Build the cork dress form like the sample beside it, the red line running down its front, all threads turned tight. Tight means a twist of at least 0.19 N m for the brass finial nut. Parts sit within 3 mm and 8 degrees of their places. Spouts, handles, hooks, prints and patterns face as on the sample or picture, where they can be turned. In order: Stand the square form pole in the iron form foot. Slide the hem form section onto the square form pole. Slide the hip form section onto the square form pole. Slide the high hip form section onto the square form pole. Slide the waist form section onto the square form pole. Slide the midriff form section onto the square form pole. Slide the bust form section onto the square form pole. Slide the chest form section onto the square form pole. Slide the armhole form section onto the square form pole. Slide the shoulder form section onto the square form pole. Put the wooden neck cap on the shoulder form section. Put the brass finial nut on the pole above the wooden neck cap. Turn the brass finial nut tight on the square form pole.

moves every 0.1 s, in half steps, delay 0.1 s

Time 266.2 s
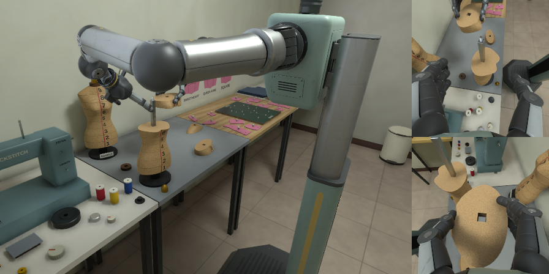C524 R458586552452569446421493561090t500446645i523538647m500554646r477552647e564539612 L440575483528566570587514452116t500568645i523433646m500434647r477433646e479525384

R479422444497496501500e456466476
R484434427e455474471
R489450414497498503500e456482470
R492460406497498503500
R497472404497498503500
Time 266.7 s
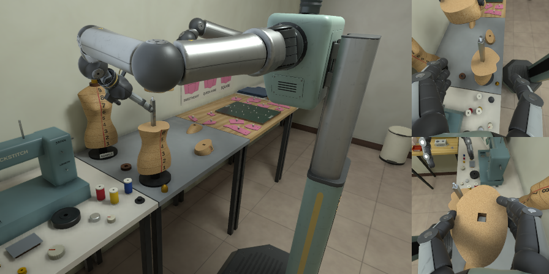C524 R452567535453567443420494559090t500446645i523538647m500554646r477552647e553530606 L440575483528566570587514452116t500568645i523433646m500434647r477433646e479525384

R501480401495500502500
R503490411
R505498422497500501500
R504514452497498501500
R504524480
